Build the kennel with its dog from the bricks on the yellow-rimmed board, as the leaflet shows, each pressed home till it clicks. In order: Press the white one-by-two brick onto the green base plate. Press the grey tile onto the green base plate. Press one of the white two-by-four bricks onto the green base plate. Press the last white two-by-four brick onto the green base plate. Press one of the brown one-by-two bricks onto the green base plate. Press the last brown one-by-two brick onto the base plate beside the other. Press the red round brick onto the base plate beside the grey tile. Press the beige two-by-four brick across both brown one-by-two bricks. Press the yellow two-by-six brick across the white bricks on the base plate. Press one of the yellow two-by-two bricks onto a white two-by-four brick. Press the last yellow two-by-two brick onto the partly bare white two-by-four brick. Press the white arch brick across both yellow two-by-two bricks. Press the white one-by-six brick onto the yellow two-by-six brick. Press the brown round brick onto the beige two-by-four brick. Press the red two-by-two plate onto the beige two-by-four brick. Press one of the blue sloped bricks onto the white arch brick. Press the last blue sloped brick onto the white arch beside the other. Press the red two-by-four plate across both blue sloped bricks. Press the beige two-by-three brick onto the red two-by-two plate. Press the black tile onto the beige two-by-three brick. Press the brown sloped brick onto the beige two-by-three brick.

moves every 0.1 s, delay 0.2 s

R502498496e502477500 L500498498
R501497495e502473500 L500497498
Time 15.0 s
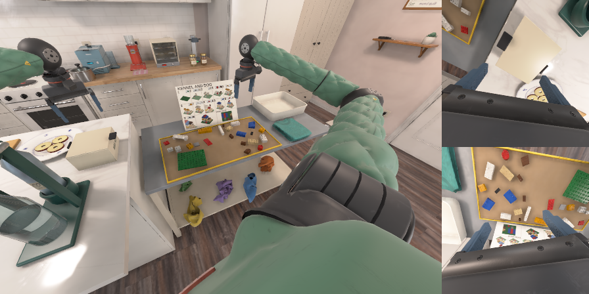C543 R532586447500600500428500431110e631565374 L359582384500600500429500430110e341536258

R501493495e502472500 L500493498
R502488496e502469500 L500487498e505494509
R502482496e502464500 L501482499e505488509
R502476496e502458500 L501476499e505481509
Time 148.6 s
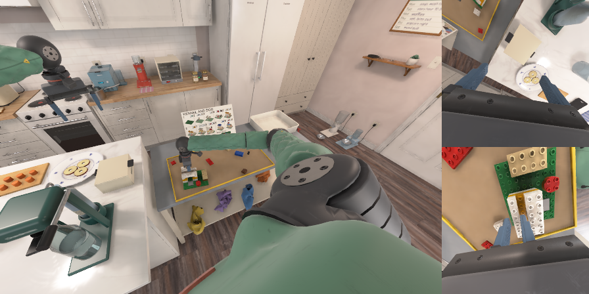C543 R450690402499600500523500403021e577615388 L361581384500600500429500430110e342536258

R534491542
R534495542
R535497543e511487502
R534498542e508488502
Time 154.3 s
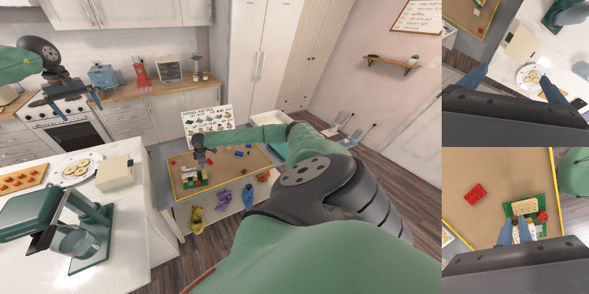C543 R471688402500600500523500403014e595605386 L360581384500600500429500430110e342536258

hold
hold
R499505499
R499511498
R500512498
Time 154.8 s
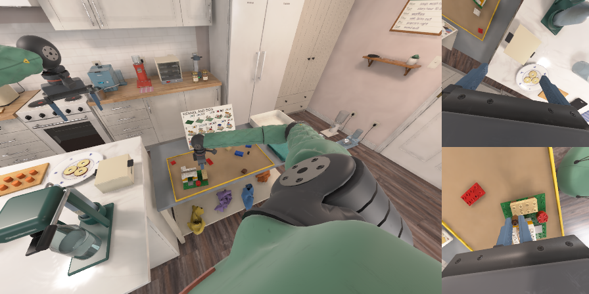C543 R471689402500600500523500403014e594606386 L360581384500600500429500430110e341536258

R500509499
R500506499
R500504499
R499501500
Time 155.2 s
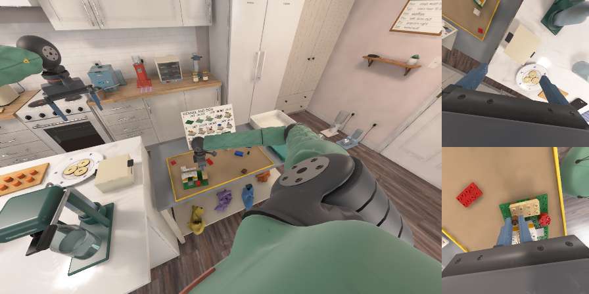C543 R471694402500600500523500403014e593608385 L360581384500600500429500430110e342536258

hold
R499499498501500501500
R500499497
R501499498
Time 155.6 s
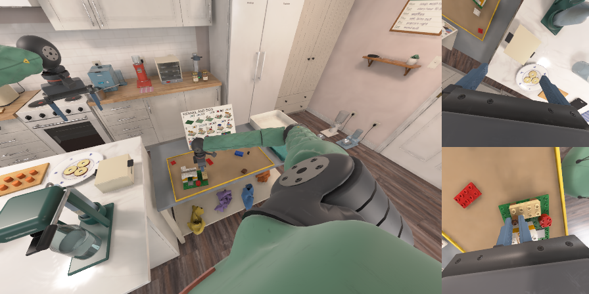C543 R471695402500600500523500403014e593609385 L360581384500600500429500430110e341536258

R502499499
R501499499
R500500499
R500502498
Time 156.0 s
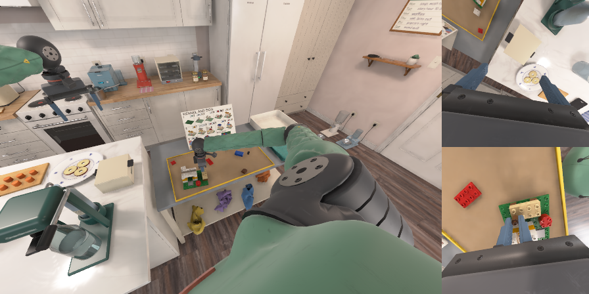C543 R471695402499600500523501403014e593609385 L360581384500600500429500430110e342536258

R500504498
R500504498
hold
R500503498
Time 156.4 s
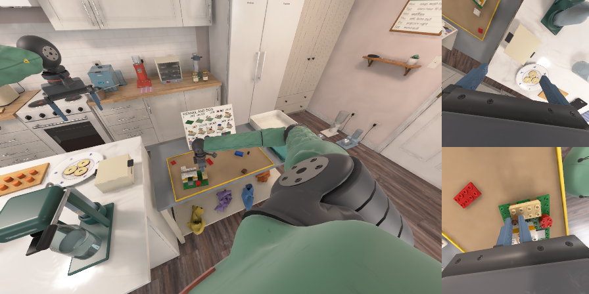C543 R471696402500600501523501403014e593609385 L360581384500600500429500430110e342536258

R500502498
R500501499
R500500499
hold
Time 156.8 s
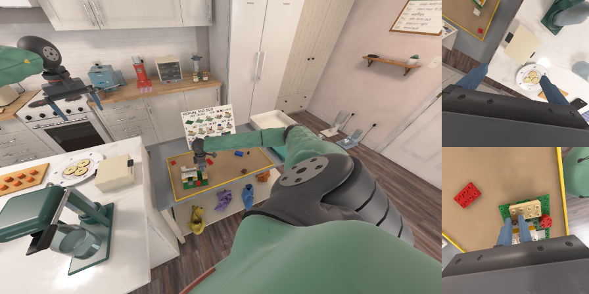C543 R471696402500600500523501403014e593609385 L360581384500600500429500430110e342536258

hold
R500498498
hold
hold
R500498499
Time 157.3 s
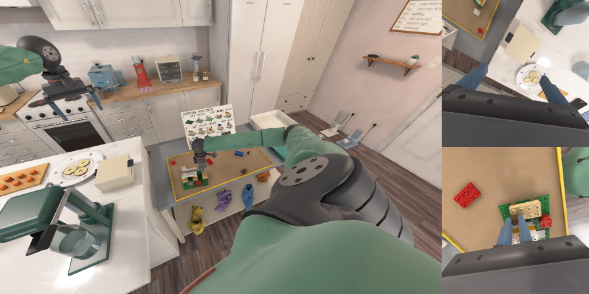C543 R471696402500600500523500403014e593609385 L360581384500600500429500430110e342536258

R500498499500500500510
R500498499500500500507
hold
hold
R499493499
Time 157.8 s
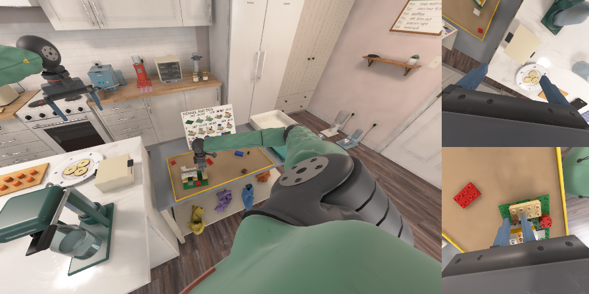C543 R471696402500600500523500403021e593609385 L360581384500600500429500430110e342536258

R498481500500502500500
R491474503500505500500
R476476510500511500500
R464484515500516500506
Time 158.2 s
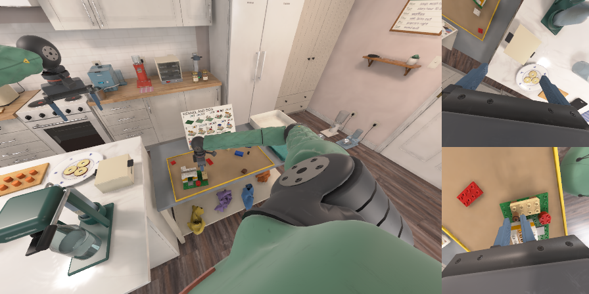C543 R469689403500600500520500402021e592608386 L360581384500600500429500430110e341536258

R458489517500519500500
R461494516500520499511
R461496516500520500500
R462497516501520500506
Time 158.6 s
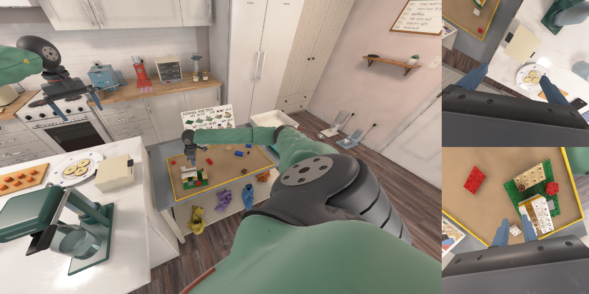C543 R455685409500600500497500400032e582612388 L360581384500600500429500430110e342536258

R462497516501520500500
R462498516501520500505
R463500516501519500500e452511500
R461502516501520501500e449511499
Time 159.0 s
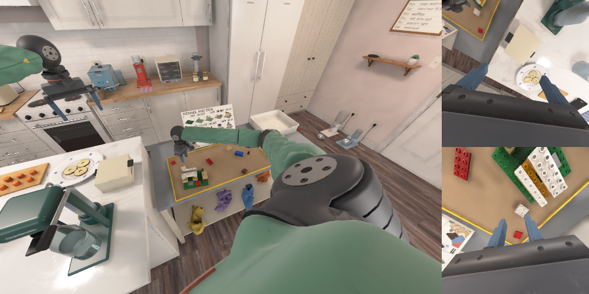C543 R439685416500600500468500405043e565619388 L361581384500600500429500430110e342535258

R462505516500520500500e449511497
R464509515500520500500
R470513512501519500500
R476516509501518500500
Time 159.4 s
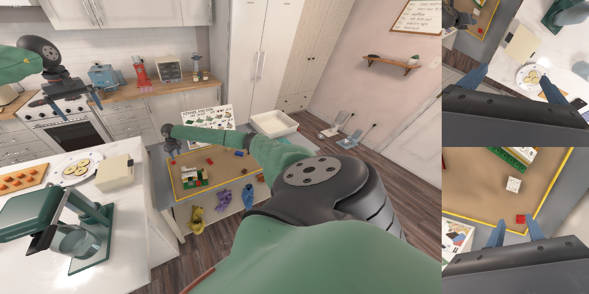C543 R422688425500600499439500421043e543624388 L361581384500600500429500430110e342535258

R486518505501514500500
R494516502501510501500
R499511500
R500504500
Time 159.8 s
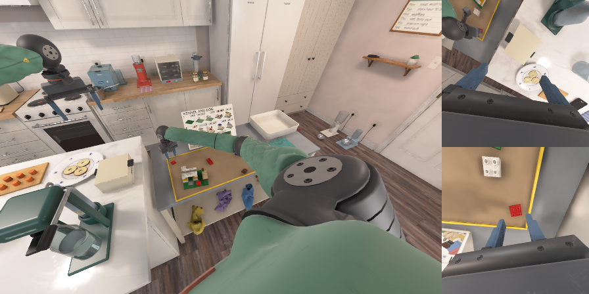C543 R415696428500600499423500436043e534628385 L361581384500600500429500430110e343535258

hold
hold
hold
R502511497500500500494
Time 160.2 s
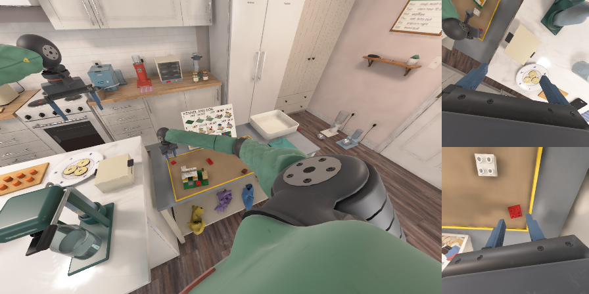C543 R414697428500600500423500436043e534629384 L361581384500600500429500430110e342535258

R503523495
R503527495
R501519498
R500510499
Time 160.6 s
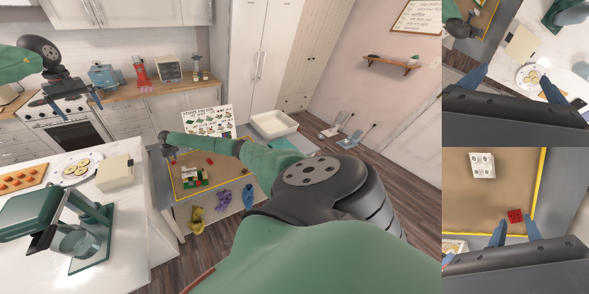C543 R415704427500600500423500436037e534631383 L361581384500600500429500430110e342535258

hold
hold
R500498498501500500463
hold
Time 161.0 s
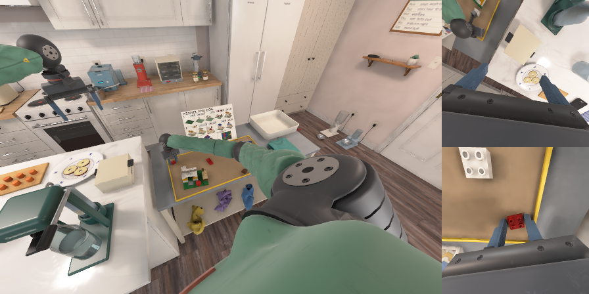C543 R415708427500600500423500436037e533633381 L361581384500600500429500430110e342535258

hold
hold
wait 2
R500485499
R501471498e494490506
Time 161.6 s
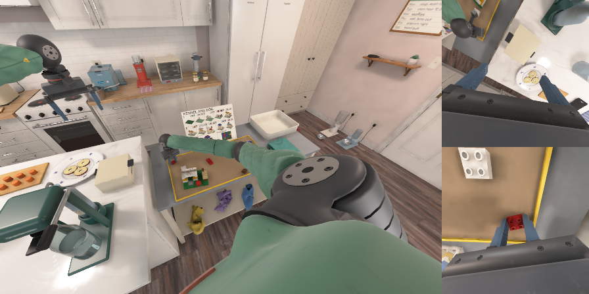C543 R415708427500600500423500436031e533633381 L361581384500600500429500430110e342535258

R507458495500502500500e503487509
R515455490499504500500e512489508
R527462484499507500500
R536471479500509500500
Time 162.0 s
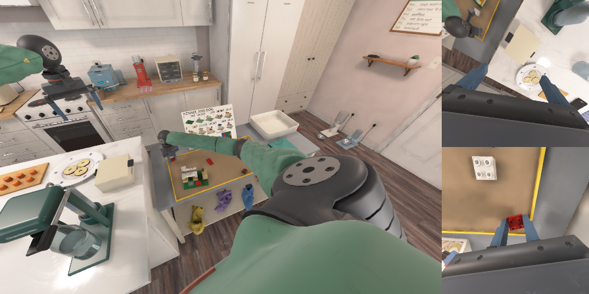C543 R417696426500600501422500438031e539628385 L361581384500600500429500430110e343535258

R543481474500509499500
R545487472499509499500
R546493472499509499500
R546496472499509500500
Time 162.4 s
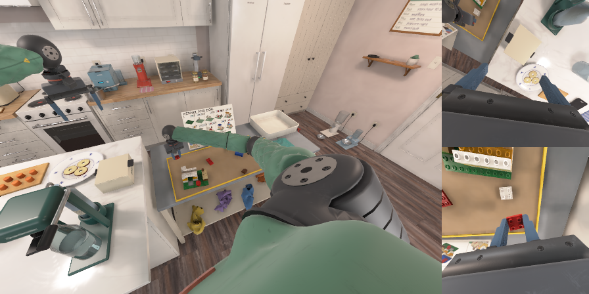C543 R430686418500600501416500446031e553627385 L361581384500600500429500430110e342535258

R546499472499509500500e541495494
R546500472500510500500
R547502472500510500500
R545503472499509500500
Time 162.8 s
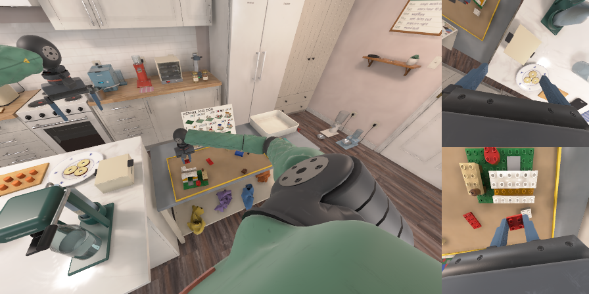C543 R451684406500600501408500460031e579624382 L361581384500600500429500430110e342535258

R542505475499509499500
R536507478500508499500
R525509484500506500500
R515509490500503500500
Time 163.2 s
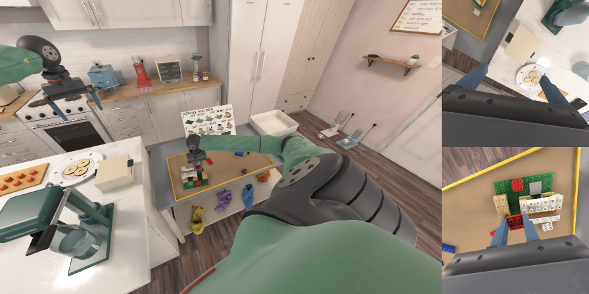C543 R468685396500600500404500471031e593621379 L360581384500600500429500430110e341536258

R507507495
R503504498
hold
hold
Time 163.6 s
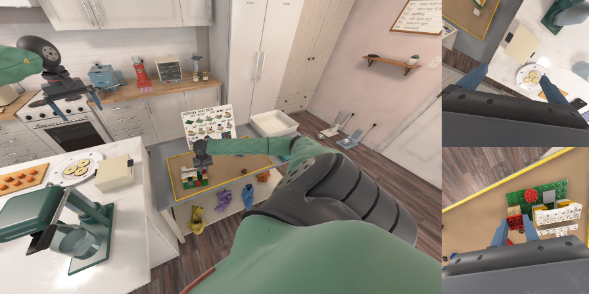C543 R475690392500600500403500477031e600619376 L360581384500600500429500430110e341536258

hold
R500505498
R500511498500501501500
R500512498
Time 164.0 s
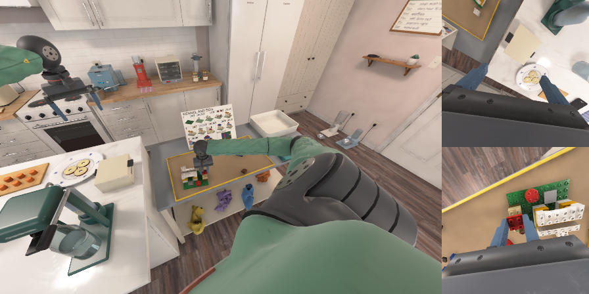C543 R475690392500600500403500477031e600619376 L360581384500600500429500430110e342536258

R500509498500500502500
R500506498
R500504499
R499501500
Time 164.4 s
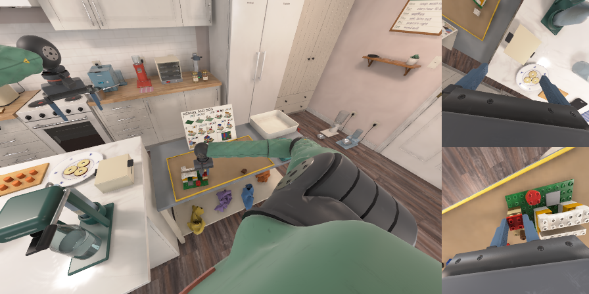C543 R475695392499600500403499477031e600621375 L360581384500600500429500430110e342536258

hold
R499499498
R500499496
R502499497
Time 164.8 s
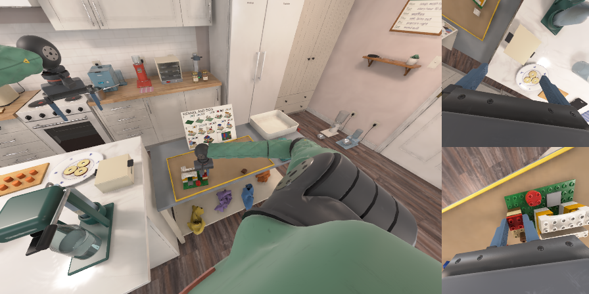C543 R475697392498600500403498477031e600621375 L360581384500600500429500430110e341536258

R503499499
R502499500
R500500499
R499503499
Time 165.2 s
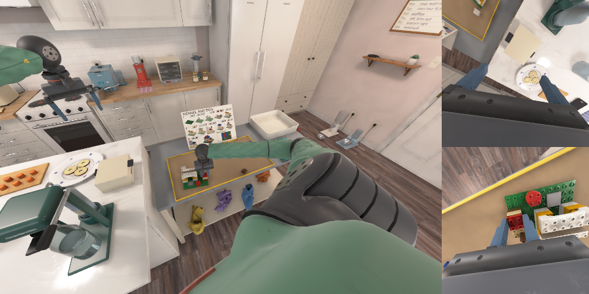C543 R476697391498600500403498477031e601621374 L360581384500600500429500430110e342536258

R500506499
R500507498
R500506498
R500504499
